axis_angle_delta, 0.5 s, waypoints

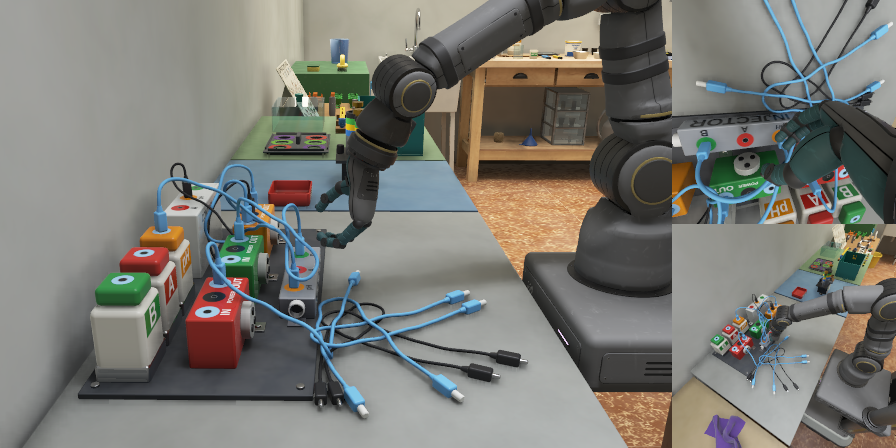R 494 36 129, 68 -51 -53, -20 57 -80, 29, tips 13 18 104, 18 60 105, 3 60 105. Base. Camera 476 863 415, 0 -94 -33, -100 0 0

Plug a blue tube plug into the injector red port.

position: -3.0 -4.5 -3.1; rotation: -0.30 0.90 0.32 40.7; gripper: 2.9; thumb: 0.0 0.0 0.0; index: 0.0 0.0 0.0; middle: 0.0 0.0 0.0
